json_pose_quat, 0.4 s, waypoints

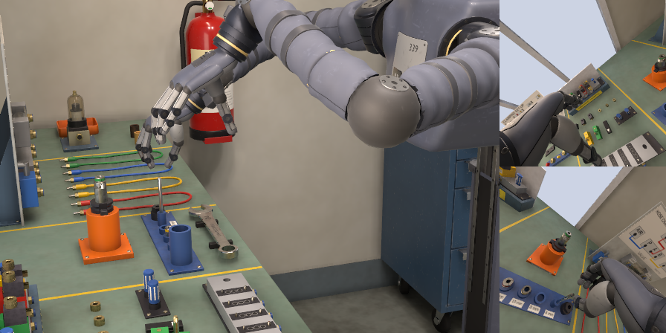R 545 -297 153, 11 -7 -99, 99 -9 12, 20, tips 15 30 124, 21 65 125, 4 65 125, -12 66 122, -28 68 110. L 541 117 334, 0 0 -100, -100 0 0, 96, tips 15 12 123, 21 -106 124, 4 -106 125, -13 -107 122, -28 -104 102. Base. Camera 775 1385 697, -23 -92 -31, -97 25 -2
{"right": {"position": [0.545, -0.297, 0.153], "rotation": [0.064, 0.740, 0.670, 0.017], "gripper": 0.020, "thumb": [0.015, 0.030, 0.124], "index": [0.021, 0.065, 0.125], "middle": [0.004, 0.065, 0.125], "ring": [-0.012, 0.066, 0.122], "little": [-0.028, 0.068, 0.110]}, "left": {"position": [0.541, 0.117, 0.334], "rotation": [0.000, 0.707, -0.707, 0.000], "gripper": 0.096, "thumb": [0.015, 0.012, 0.123], "index": [0.021, -0.106, 0.124], "middle": [0.004, -0.106, 0.125], "ring": [-0.013, -0.107, 0.122], "little": [-0.028, -0.104, 0.102]}, "base": [0.000, 0.000, 0.000]}

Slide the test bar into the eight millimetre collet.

{"right": {"position": [0.545, -0.298, 0.130], "rotation": [0.063, 0.738, 0.671, 0.015], "gripper": 0.016, "thumb": [0.015, 0.034, 0.123], "index": [0.021, 0.063, 0.125], "little": [-0.027, 0.068, 0.109]}, "left": {"rotation": [-0.001, 0.707, -0.707, 0.000]}}
